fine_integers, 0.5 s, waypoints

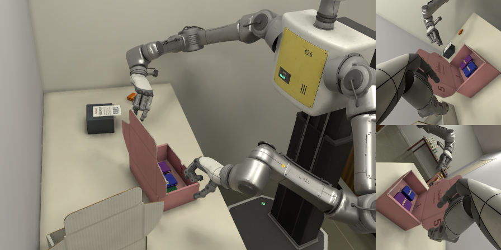R 617 -233 192, 39 32 -86, -2 94 34, 32, tips 13 17 134, 16 84 136, 7 47 80, -11 44 71. L 611 174 197, 41 -30 -86, -2 94 -34, 32, tips 13 -18 134, 17 -84 135, 7 -47 80, -11 -44 72. Base. Camera 1072 908 1037, -41 -70 -58, -89 46 7
61702,-23298,19228,752,27009,4741,3246,1306,1703,13412,1598,8430,13573,689,4708,7987,-1052,4354,7145,61060,17393,19728,-1335,26897,-4686,3164,1317,-1767,13416,1669,-8409,13530,714,-4692,8047,-1091,-4353,7165,0,0,0

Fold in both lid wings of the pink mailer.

66307,-23815,20019,-4230,25659,5615,3208,1342,1689,13396,1592,8448,13574,640,4707,8004,-1053,4343,7175,65140,14588,19956,3423,25666,-5463,3153,1289,-1799,13414,1657,-8479,13538,715,-4694,8058,-1091,-4351,7186,7,-9,-2
